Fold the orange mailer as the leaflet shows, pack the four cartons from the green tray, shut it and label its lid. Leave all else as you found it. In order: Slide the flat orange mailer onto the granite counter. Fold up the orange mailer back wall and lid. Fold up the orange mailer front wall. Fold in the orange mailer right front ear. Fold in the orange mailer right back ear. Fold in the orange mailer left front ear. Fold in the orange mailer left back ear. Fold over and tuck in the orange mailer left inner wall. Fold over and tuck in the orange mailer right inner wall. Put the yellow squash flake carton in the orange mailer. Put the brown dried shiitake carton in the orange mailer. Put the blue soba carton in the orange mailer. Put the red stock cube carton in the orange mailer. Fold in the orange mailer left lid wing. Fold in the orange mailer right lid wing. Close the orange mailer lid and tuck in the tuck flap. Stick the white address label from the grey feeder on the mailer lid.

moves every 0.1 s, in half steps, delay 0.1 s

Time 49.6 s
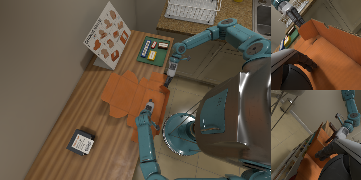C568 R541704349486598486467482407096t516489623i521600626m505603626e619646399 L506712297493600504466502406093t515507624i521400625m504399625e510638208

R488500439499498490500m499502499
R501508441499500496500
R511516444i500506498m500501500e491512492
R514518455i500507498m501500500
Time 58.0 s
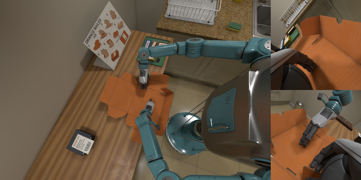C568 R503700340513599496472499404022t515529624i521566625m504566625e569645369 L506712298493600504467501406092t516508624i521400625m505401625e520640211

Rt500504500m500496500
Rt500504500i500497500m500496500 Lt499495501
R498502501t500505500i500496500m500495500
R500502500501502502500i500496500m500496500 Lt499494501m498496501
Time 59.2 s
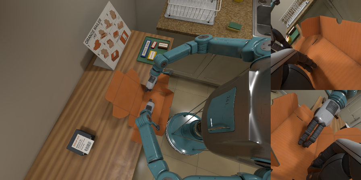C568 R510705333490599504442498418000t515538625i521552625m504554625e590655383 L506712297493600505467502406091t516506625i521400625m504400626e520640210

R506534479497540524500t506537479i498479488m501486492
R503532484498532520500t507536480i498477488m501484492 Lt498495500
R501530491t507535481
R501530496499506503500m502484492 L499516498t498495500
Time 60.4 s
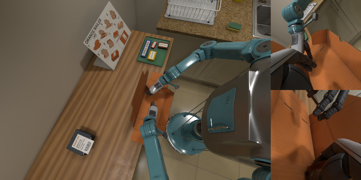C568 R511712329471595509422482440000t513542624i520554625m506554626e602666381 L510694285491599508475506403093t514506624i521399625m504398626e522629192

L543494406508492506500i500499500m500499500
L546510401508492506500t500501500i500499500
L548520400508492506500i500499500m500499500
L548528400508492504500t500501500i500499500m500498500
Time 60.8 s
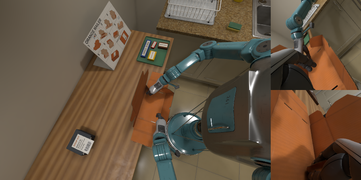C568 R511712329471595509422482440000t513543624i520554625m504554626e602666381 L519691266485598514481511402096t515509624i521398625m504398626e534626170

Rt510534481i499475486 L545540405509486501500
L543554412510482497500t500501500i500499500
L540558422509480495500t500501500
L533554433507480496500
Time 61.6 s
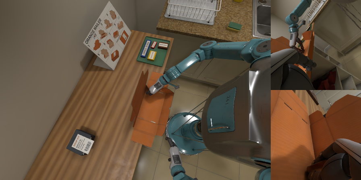C568 R511712329471595509422482440000t513542624i520554625m504554626e602666381 L533706237482596520500521402096t515511623i521397625m504396626e560622150

hold
hold
L497500503
hold
hold
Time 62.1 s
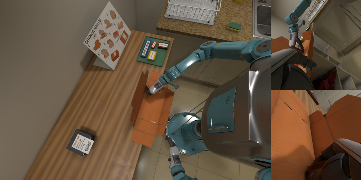C568 R511712329471595509422482440000t513542624i520554625m504554626e602666381 L533706237483596520500520402096t515511624i521397625m504396626e559622150

hold
L482528521497504505500
Rt511534481 L464548537495510510500
L452534534495512510500e441524538
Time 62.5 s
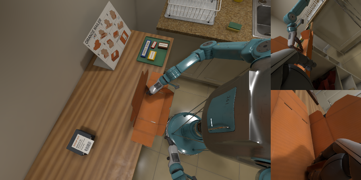C568 R511712329471595509422482440000t513542624i520554625m504554626e602666381 L531709240481596520497519402096t515511624i521397625m504396626e557624151

L449504519497512505500e460502526
Rt507535480i499476487m501486492 L444482514497516499500
L438470524496522489500
L438462541496528482500
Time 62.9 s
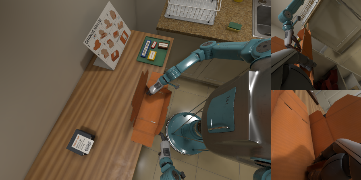C568 R511712329471595509422482440000t514543624i520554625m507554626e602667381 L521710245481596519486516402096t515511624i521397625m504396626e548627157

L448462559498528480500m500499499
L467470567497524478500m499498499
L487482569496516480500
L505492566495508485500
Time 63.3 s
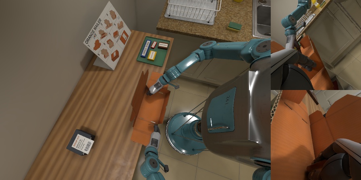C568 R511712329471595509422482440000t514543623i521554625m509554626e602667381 L512703257499598519470517406096t515510624i521397625m504397625e536630168

Rm496484491 L519504559497502490500m500497500e468502544
L529512550m500498500
L534520541499500498500i500496499m500501500
L533522529m500501500
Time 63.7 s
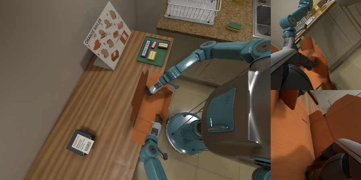C568 R511712329471595509422482440000t514543623i521554625m508554626e602667381 L517704268505598517469517406096t515510624i521399626m504394625e529631178

L527522519i501496499
L520520510
L517518507
L511514503
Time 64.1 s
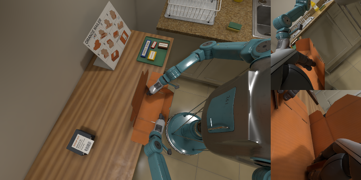C568 R511712329471595509422482440000t514543623i520554625m508554626e602667381 L522708272506598516469517406096t515510624i521395625m504395625e527633181

Rt508534480m497484491 L504508501
L487492494
L463472483i501499500
Ri499476487m501485492 L445464465
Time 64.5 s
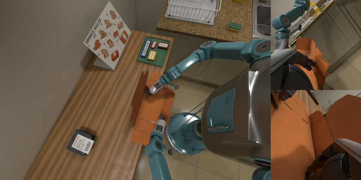C568 R511712328471595509422482440000t513543623i520554625m504554626e602667381 L522707271506598517469518406096t515510624i521395625m504395625e528633181

L443474447
Rm503487493 L435490437498500501500i499501500e513490477
L421504437496500501500e503496495
L406510444494498502500e493500511
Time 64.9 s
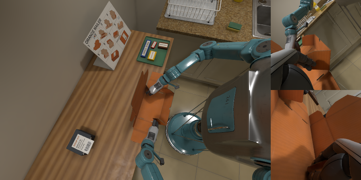C568 R511712328471595509422482440000t513543623i520554625m504554626e602667381 L509703260505599516469517406096t515510624i521396625m504395625e530631176

Rt509534481m500485492 L401514448490494503500
L397506456485486505500
L397498466478476505500
L399492493477468507500
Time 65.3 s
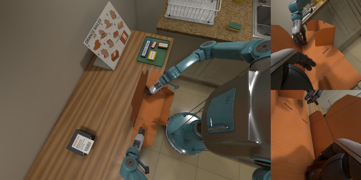C568 R511712329471595509422482440000t513543623i521554625m504554626e602667381 L489704250502600508476509403096t515510624i521396624m504395625e528631180

L407496526482468508500e467484561
L433500553485474507500
L472502570491484505500
L511504553495496504500
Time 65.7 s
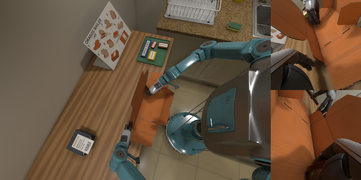C568 R511712329471595509422482440000t513543623i521554625m504554626e602666381 L472703255498600496495496400096t515510624i521396624m504395625e522629191

L538504513499506504500
L552500485504516507500
L560502485510528511500
L560506504517534513500e521506455
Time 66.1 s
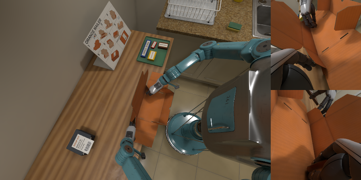C568 R511712328471595509422482440000t513543623i521554625m504554626e602666381 L479703258494600496491496400096t515510624i520396624m504395625e522627190

L556510524525534513500i501500500
L548512539529528512500
L538512551526516510500i502500500
L525510559519506506500i501500500
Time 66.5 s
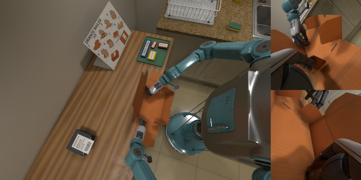C568 R511712328471595508422482440000t513543623i521554625m504554626e602667381 L491705264485597517468511406096t515510624i521396624m503396625e526631182

L513506561511502503500m501499500
L502504558i499500500
L490502554
L483502545m500498500e483500544
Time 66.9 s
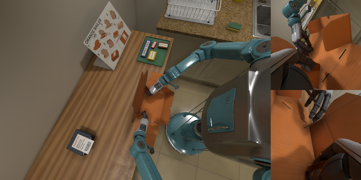C568 R511712328471595508422482440000t513543623i521554625m504554626e602667381 L494706276483596524466517408096t515510624i521396624m505397625e526636187

L481502531
L482502521
L484502516
L487502513
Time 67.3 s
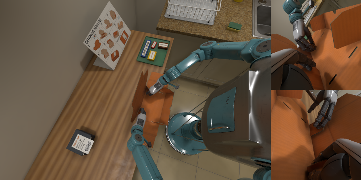C568 R511712328471595508422482440000t513543623i521554625m504554626e602666381 L491706282483596524466517408096t515510624i521396624m505396626e523637194

Lm498498499
L506500487
L523500461
L527498434m498499500
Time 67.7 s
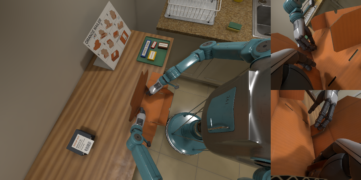C568 R510712328471595508422481440000t514543623i521555625m504554626e602667380 L491706282483596524466517408096t515510624i521396624m504395625e523637195

L513496422499500496500
L497488419493498484500m500501500e514482458
L489476420484496465500e499472484
L490470425485486454500t500498501i500502501m501503501
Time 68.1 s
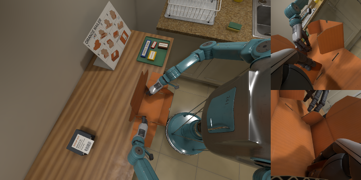C568 R510712328471595508422481440000t514543623i521555625m504554626e602667381 L493704265490597520468516407096t515510624i521396624m503395625e527635183

L501474430495470453500
Rt508533482i498475486m501484491 L510484434502456455500t500497501i500503501
L514490434505448458500t500490502i500507501m500503500
L518492438506446460500t500498500i500502500m500501500
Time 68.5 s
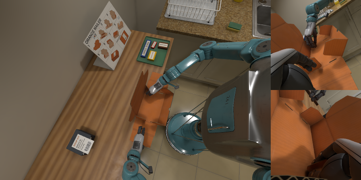C568 R510712328471595508422481440000t514543623i521555625m505554626e602667381 L495700250518596520497520402095t515508624i521399626m504397626e530631176

L519494441509446461500t500499500i501500500
L520502445509448461500t500491501i500506501m500504500
L522512451510448459500t500500499i500501500m500501500
L524520458509448457500t500499499i500502499m500504500e548508461
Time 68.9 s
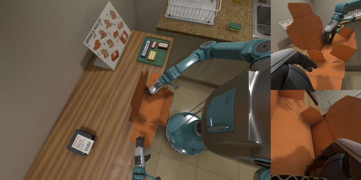C568 R510712328471595508422481440000t514543623i522555625m506554626e602667381 L500699239534587535540520411082t515500626i521405627m504400626e540630164

L526526462511450456500t500503500i500498500m500501500e546516468
L527528466512450458500t500489501i500507501m500506500e547514470
L527530466510450459500t500498500i500503500m500504500e548510472
L528534470509454461500i500500499m500504500e541512478
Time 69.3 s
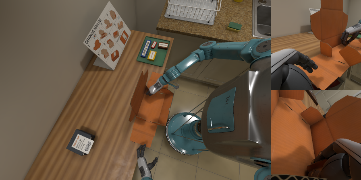C568 R510712328471595508422481440000t514543623i522555625m506554626e602667381 L506703232542572556574509434076t515497626i521407627m504404626e550632157

L524538477508462468500t500503499i500499499m500502500e536522486
L520548489507472477500t500493500i500503500m500503499e532536494
L515564501504484486500t500501500i500499500m500500499e521554508
Rt508532482m499483490 L509564508502492493500t500489500i500508500m500505500e514558517
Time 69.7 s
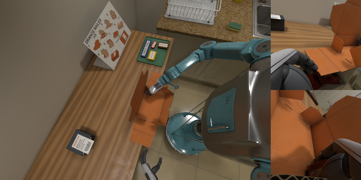C568 R510712328471595509422481440000t514543623i522555625m506554626e602667381 L511711229540560570589494454072t515495625i521408626m504408625e558637153

L505546509t500503499i500500499m500500501e509542514
L504524505m500499500e505524509
L501510504i500496500m500498500
Lt500503500
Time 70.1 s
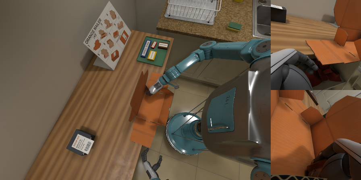C568 R510712328471595509422481440000t514543623i522555625m505554626e602667381 L512719230539558571590493456073t515497624i521409625m504408625e560646156

hold
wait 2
Le506508500
Le517516501
Le523524501
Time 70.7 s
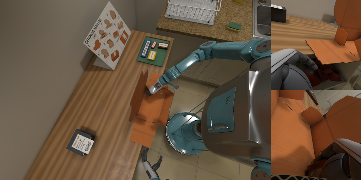C568 R510712328471595509422481440000t514543623i522555625m505554626e602667381 L512719230539559571590493456076t515499624i521408626m504408625e561646156

Le524526503
Le525528505
Le528530508
Le528532510
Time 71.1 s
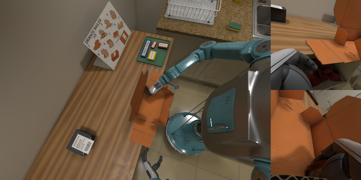C568 R510712328471595508422481440000t514543623i522555625m505554626e601667381 L512719230539559571590493456076t515499624i521408626m504408625e566652157

Le530534513
Le521528512
hold
L498500501
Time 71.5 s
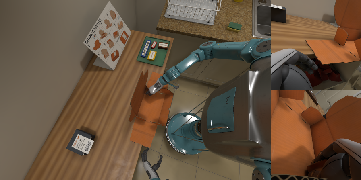C568 R510712328471595508422481440000t514543623i522555625m505554626e602667381 L512720230539559571590493456076t515499624i521408626m504408625e571658159

hold
hold
L504500524500502500500
Rt509534481i497473485m500482490 L512500549500504500500
L518500570
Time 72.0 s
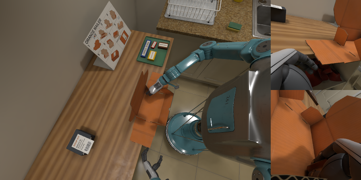C568 R510712328471595509422481440000t514543623i522555625m505554626e602667381 L512720232540559571589493456076t515499624i521408626m504408625e571659160

Rt509535480i497472484m500482489 L523498579502500499500
L527496582506500498500
L525490578503498497500
L514468556492492490500
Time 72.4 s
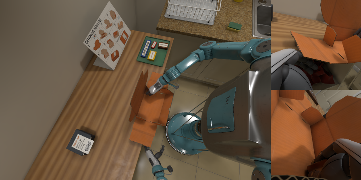C568 R510712328471595509422481440000t514543623i521554625m505554626e602667381 L517719247541557571589493455076t515499624i521408626m504408625e570662162

L502446531484488482500e434422471
L495444516478488484500e436420477
L492456515474492492500e460454492
L492462520471494495500
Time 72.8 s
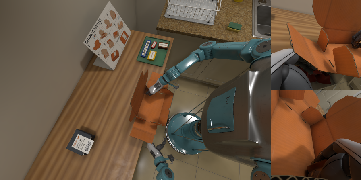C568 R510712328471595509422482440000t514543623i521554625m505554626e602667381 L518711255542560568590481461076t515499624i521408626m504408625e560650159

L497464524466492505500
L502462531462490519500
L507474534476486537500e518550522
L511490532498484553500e569580519
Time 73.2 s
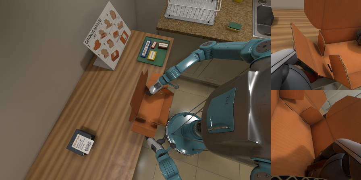C568 R510712328471595509422482440000t514543623i521554625m505554626e601667381 L518703260536576554593477471076t515499624i521408626m504408625e556651161

L518504530512482561500i501499499e623604527
L521508531512478561500e648610549
L522508535510474556500e655598569
L509502533505478536500
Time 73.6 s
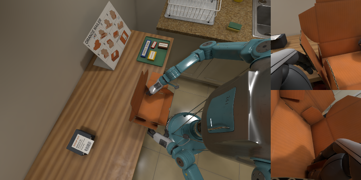C568 R510712328471595509422482440000t514543623i521554625m505554626e602667381 L520703266496581559598516485076t515499624i520408625m504408625e576669168

L494498527504484511500
L476494523501490489500
L466490517499496477500i501499501
L463490516498498482500
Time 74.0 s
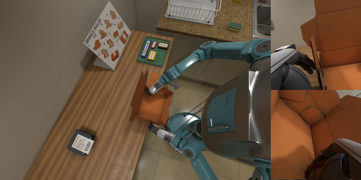C568 R510712328471595509422482440000t514543623i521554625m505554626e602667381 L518701272478578559596528499076t515499624i521408625m504408625e587680179

L469494514500496494500
L479494513501500510500i501500500
Rm500481489 L489488512500506525500
L501484508500510538500t502498500
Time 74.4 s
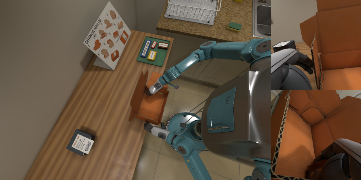C568 R510712328471595509422482440000t514543623i521555625m505554626e601667381 L512699274481579559597523500078t514500624i521407626m504408625e580681183

L507482508500516546500t502497500e533496485
L507490516498538534500t503496500
L504498526494558513500i502501500
L499506528488554495500t502495501
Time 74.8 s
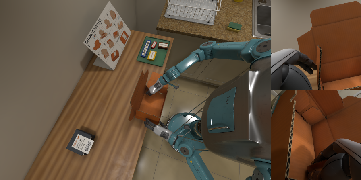C568 R510712328471595509422481440000t514543623i521554625m505554626e601667381 L512696276469572562587548487079t515501624i520406625m504408625e582679179

L497510522482540489500i503504501
L499512517472524486500
L499514515463514485500t501494501i499501500
L499516517455506485500m501502501
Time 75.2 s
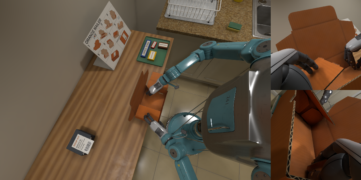C568 R510712328471595509422482440000t514543623i521554625m505554626e602667381 L513697280491581558581540457078t516500624i523408626m503406625e560666173

L499516515449502487500
L498518513448498488500i499499500m500503501
L499518511448494488500
L504520505450502489500e448494572
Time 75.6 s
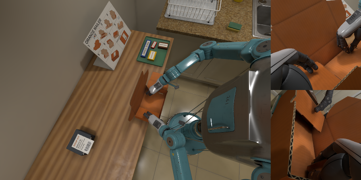C568 R510712328471595509422482440000t514543623i521554625m505554626e601667380 L513699282499596529583517446077t516499624i521408625m505406625e546664183

L508518498455512490500i500499500
L513518487460524492500t500498500
L516518484468536493500t499501500
L504514480482554495500t499503500m498504500
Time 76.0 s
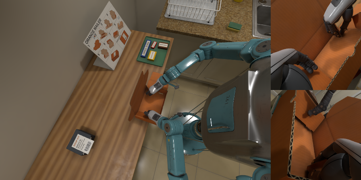C568 R510712328471595509422482440000t514543623i521554625m505554626e601667381 L515702281504600497579495438074t516495625i521407626m505406626e537662195

L488512477494572496500i500501500m499503500
L477512476503586495500t499498500m499501500
L472512478509590495500t500490500i500506501m500502500
L464510486509588495500t500493500i500503500m500501500
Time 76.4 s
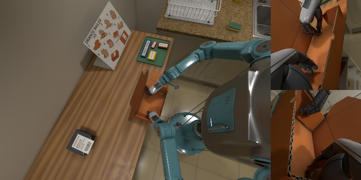C568 R510712328471595509422482440000t514543623i521554625m505554626e601667381 L514704277502599488540488409076t515498625i521407626m504407625e534655189

L457508497508582498500i500502500
L460508507506572498500t500497500i500502500m500503500
L466508507504558499500i500503500m499504500
L479506507502534499500t500497500
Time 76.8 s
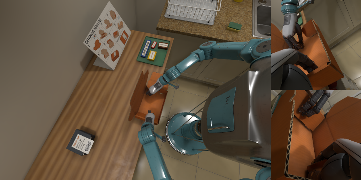C568 R510712328471595509422482440000t514543623i521554625m505554626e601667381 L506705276499600493482493402066t515490625i521411626m505407625e529650192

L487504506501514502500t500497500i500505500m500504500
L496502506t500497500
L497502505t500497500i499505500m500503500
L498504507t500497499i499505500m500503500
